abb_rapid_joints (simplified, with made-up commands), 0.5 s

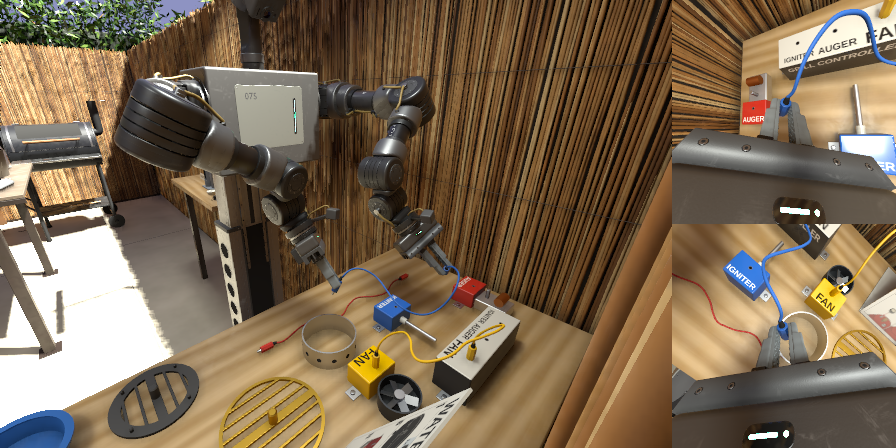R joints 89 20 -121 122 -51 -52 -52, 499 -101 957, 56 22 -80, 70 -64 32, 13. L joints 93 -2 -130 86 -68 -36 -21, 643 126 963, 66 27 -70, -22 -82 -52, 13. Torso joints 840. Base. Camera 922 -494 1346, -67 63 -39, 69 73 0
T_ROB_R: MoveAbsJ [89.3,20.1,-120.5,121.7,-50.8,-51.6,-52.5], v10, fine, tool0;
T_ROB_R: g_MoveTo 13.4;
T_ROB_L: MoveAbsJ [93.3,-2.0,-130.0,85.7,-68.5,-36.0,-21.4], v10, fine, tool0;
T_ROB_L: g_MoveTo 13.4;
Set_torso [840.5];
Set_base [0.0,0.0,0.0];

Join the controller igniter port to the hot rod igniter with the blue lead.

T_ROB_R: MoveAbsJ [74.9,25.1,-118.1,111.1,4.5,-52.2,-91.7], v200, fine, tool0;
T_ROB_R: g_MoveTo 0.0;
T_ROB_L: MoveAbsJ [87.5,5.3,-126.7,74.0,-42.1,-49.5,-21.1], v200, fine, tool0;
T_ROB_L: g_MoveTo 0.0;
Set_base [0.1,0.0,0.0];
